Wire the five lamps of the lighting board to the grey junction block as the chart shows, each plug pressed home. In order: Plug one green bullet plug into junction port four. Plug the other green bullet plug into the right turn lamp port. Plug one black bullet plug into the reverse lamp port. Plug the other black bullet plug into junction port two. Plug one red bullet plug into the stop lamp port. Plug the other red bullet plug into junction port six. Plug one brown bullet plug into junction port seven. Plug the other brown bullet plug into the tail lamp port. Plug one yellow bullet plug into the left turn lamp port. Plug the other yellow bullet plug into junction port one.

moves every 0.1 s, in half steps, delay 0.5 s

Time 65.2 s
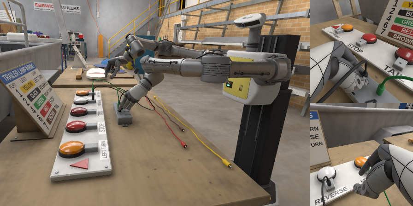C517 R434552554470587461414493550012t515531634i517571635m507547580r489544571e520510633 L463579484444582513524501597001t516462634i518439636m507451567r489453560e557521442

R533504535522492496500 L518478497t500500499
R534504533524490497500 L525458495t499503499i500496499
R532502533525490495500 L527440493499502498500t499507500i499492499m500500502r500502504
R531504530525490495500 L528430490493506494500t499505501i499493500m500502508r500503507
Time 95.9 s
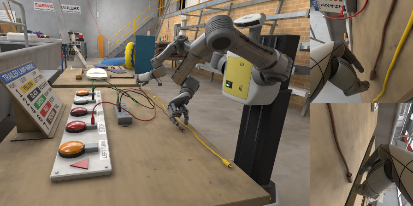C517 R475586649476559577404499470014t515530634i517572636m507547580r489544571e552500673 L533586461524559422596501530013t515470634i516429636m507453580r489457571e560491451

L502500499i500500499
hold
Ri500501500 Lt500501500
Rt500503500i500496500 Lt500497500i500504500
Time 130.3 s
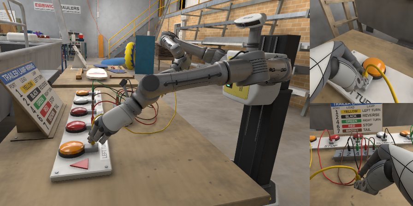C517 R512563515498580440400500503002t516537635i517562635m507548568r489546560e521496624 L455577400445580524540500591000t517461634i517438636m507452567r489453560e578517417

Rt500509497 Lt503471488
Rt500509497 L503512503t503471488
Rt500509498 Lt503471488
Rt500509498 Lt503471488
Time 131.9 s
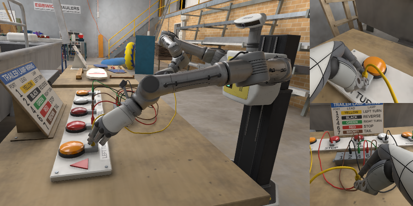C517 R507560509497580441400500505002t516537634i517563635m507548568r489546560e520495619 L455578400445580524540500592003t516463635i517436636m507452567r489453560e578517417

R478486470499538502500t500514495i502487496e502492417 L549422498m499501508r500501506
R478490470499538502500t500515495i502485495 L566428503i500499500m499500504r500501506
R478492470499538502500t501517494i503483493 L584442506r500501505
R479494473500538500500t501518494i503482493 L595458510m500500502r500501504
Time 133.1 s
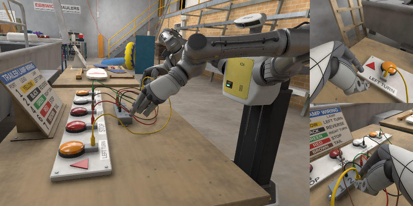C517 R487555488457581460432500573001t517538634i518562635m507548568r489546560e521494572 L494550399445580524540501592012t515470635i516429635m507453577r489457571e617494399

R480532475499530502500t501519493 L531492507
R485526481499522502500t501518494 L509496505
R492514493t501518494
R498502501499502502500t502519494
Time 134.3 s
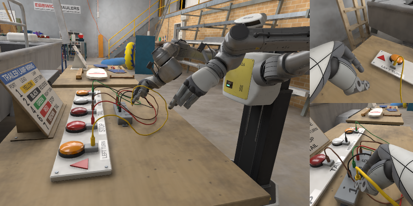C517 R478565478443580483471500596002t516538634i517563635m507549567r489546560e532509544 L517545402446580524541500591013t515470635i516429635m507453580r489457571e640492397

hold
hold
hold
R488502498t501511497i501489496
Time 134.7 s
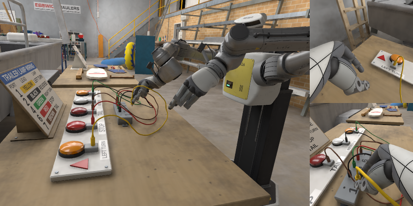C517 R478565478443580483471500596002t516538634i517563636m507549568r489546560e532509544 L517545402446580524541500591013t515470635i516429635m507453580r489457571e640492397

R471506491t501513496i501487495
R460510488498500501500t501514495i502486495
R455512489t502517494i503484494
R462520493498500501500t502520493i503481493
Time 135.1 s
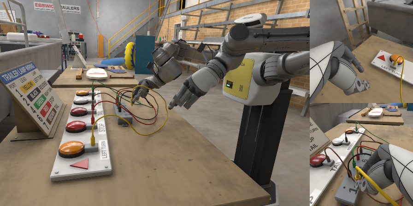C517 R478565478443580483471500596002t516538634i518563636m507549568r489546560e532509544 L517545402446580524541500591013t515470635i516429635m507453580r489457571e640492397

R475530494t502522492i503478491
R486530498t503525490i505476489
R496524501t503527489i505474488
R501518504t503525490i505476489m500500499
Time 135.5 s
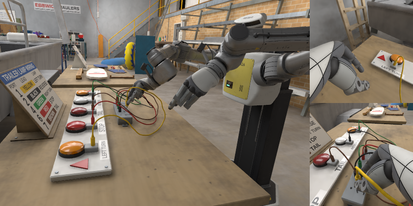C517 R470568476443580482471500596001t517538634i517562635m507549568r489546560e535513539 L517545402446580524541500591013t515470635i516429635m507453580r489457571e640492397

R503512505498500501500t502517494i503484494
R503508503t501514496i502487496
R501506502t501514496
R501508502t502517494i503484494
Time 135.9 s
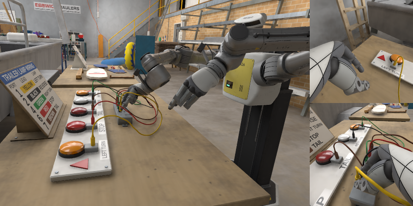C517 R466574474443580482471501596001t517539634i517562635m507549568r489546560e538518535 L517545402446580524541500591013t515470635i516429635m507453580r489457571e640492397

R501508502t502520493i503480492
Rt503523492i504478491
Rt503525490i505475489
Rt503528488i504473487
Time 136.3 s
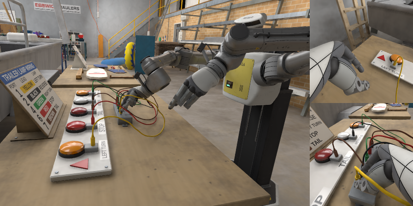C517 R466576474442580481471502596001t517538634i517563636m507549567r489546560e537519535 L517545402445580524541500591013t515470635i516429635m507453580r489457571e640492397

R501504504t503529487i503471486
Rt503529488
Rt503528488
R501508502t503528488
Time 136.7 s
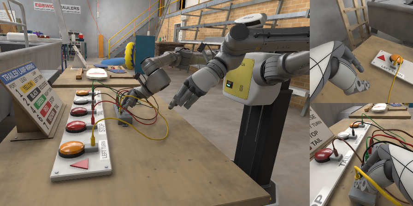C517 R466577474442580481471502596000t517539634i520562636m507549567r489546560e537520535 L517545402446580524541500591013t515470635i516429635m507453580r489457571e640492397

R501510502t503529488
R501512502t503529488
R501512504t503529488
R501514504t503529488
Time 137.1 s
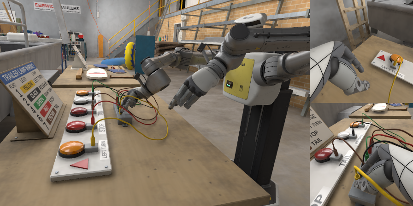C517 R466577474442579481471502596000t517539634i518562636m507549567r489546560e537520535 L517545402446580524541500591013t515470635i516429635m507453580r489457571e640492397

Rt503529488
Rt503529488
R501514502t503529488
Rt503529488
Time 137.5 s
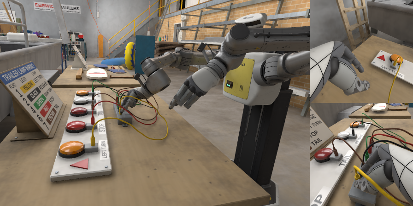C517 R466577474442579481471502596000t517539634i518562636m507549567r489546560e537520535 L517545402445580524541500591013t515470635i516429635m507453580r489457571e640492397

Rt503529488
Rt503529488
Rt503529488
Rt503529488
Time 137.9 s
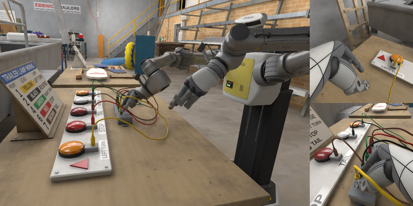C517 R466577474442579481471502596000t517539634i518562636m507549567r489546560e537520535 L517545402445580524541500591013t515470635i516429635m507453580r489457571e640492397

Rt503529488
R501498502500500500500t503528488i504472487m500500501
Rt502520492i503480491m500499503r500499502
Rt500504497i500496497m500496506r500497507
Rt499493500i498507500m500500507r500498507
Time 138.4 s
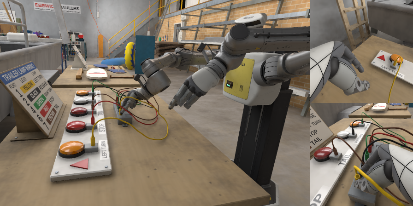C517 R466578474442579481471502596000t517539634i518562636m507549567r489546560e538520535 L517545402445580524541500591013t515470635i516429635m507453580r489457571e640492397

R503496505501500498500t498492500i498509500m500500505r500499506
R512482508t498492501i498509501m500500503r500500505
R524464511t499496500i499506500m500500502
R530442513t500499500m500500502
R528426517i500501500m500500502
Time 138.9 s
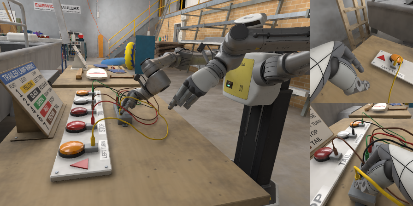C517 R466578474442579481471502596001t516538634i518563635m507546572r489544565e537520535 L517545402446580524541500591013t515470635i516429635m507453580r489457571e640492397

R523422536500500500500i500498500m500500502
R514428558m500500502
R503448582m500500502
R496468597
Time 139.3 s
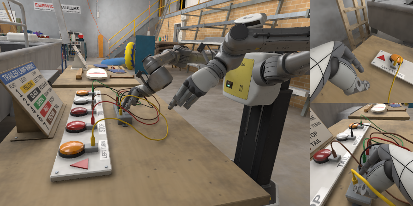C517 R470571476443580481471502596014t515530634i516573635m507547577r489544571e535514539 L517545402446580524541500591013t515470635i516429635m507453580r489457571e640492397

R492480604e469460591
R491486606e475462591
R491486606
R489488605
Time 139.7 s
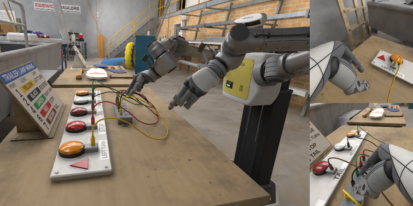C517 R473557487442579481470502595013t515530634i516571635m507547579r489544571e527502553 L517545402446580524541500591013t515470635i516429635m507453580r489457571e640492397

R489490607
R489490607
R491488606
R492488604
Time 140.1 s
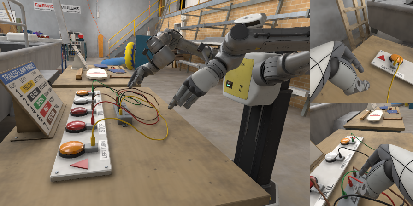C517 R471553509442579480470502595013t515530634i516571635m507547580r489544571e521493575 L517545402446580524541500591013t515470635i516429635m507453580r489457571e640492397

R491488606
R489488605
R489488605
R489488605
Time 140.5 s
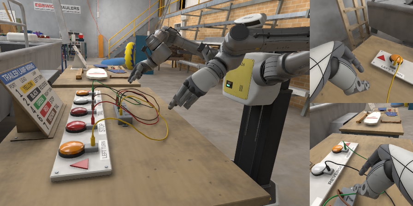C517 R469551531442579481470502595013t515530634i516571635m507547580r489544571e519489596 L517545402446580524541500591013t515470635i516429635m507453580r489457571e640492397

R492486604
R492486602
R491488602
R490490597
